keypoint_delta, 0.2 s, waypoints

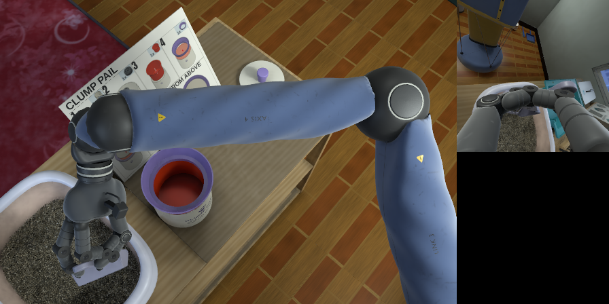R -243 816 125, -7 67 -74, -71 -55 -44, 0, tips 0 -4 165, 15 -25 119, -15 31 178. Base. Camera 1173, 0 92 40, 100 0 0

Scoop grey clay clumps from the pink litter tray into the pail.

R469519487523488490525487488t500507497i500500500m500483495 B500500500
